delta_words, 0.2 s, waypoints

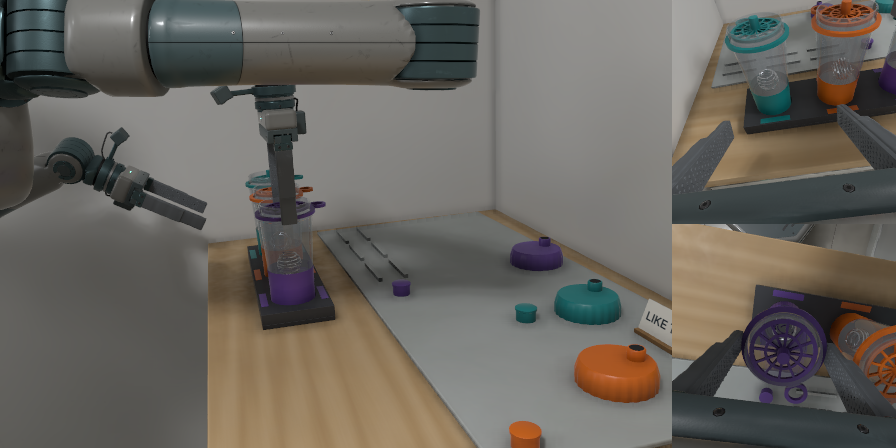R -103 246 1021, 0 100 0, -21 0 98, 99. L -296 295 1235, 85 50 16, 18 0 -98, 128. Base. Camera 427, -2 26 96, 100 7 0

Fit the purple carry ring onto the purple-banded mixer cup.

R right 0 tipaway 0 open 17 L right 0 B500500500
